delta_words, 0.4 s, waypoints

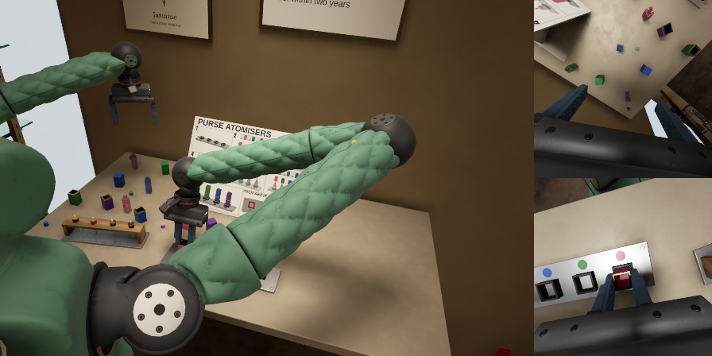R -186 739 777, -7 96 -25, -96 0 26, 25. L -403 544 1143, 0 100 0, -99 0 -16, 110. Base. Camera 1638, 3 54 84, 100 -6 0

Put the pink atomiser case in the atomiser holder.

R right 1 up 10 open 20 L right 0 tipaway 0 B500500500
